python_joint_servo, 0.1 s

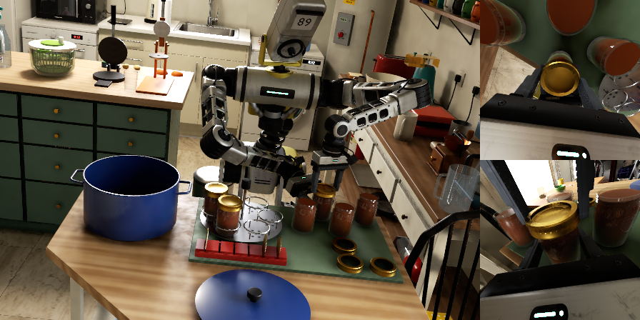R joints 67 -3 -121 105 -22 -81 -72, 358 170 59, 79 57 -22, 59 -81 0, 67. L joints 115 45 -123 123 -82 69 94, 360 171 116, 0 0 -100, 39 -92 0, 72. Torso joints 446. Base. Camera 1859 -167 817, -92 4 -39, -1 99 12
right.servo_j([1.161, -0.059, -2.115, 1.836, -0.383, -1.415, -1.253])
right.gripper.move(0.067)
left.servo_j([2.016, 0.783, -2.140, 2.145, -1.428, 1.205, 1.647])
left.gripper.move(0.072)
torso.move(0.446)
base.move(0.000, 0.000, 0.000)

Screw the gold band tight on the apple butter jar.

right.servo_j([1.162, -0.059, -2.117, 1.833, -0.386, -1.406, -1.251])
right.gripper.move(0.061)
left.servo_j([1.982, 0.786, -2.114, 2.140, -1.449, 1.219, 1.156])
left.gripper.move(0.063)
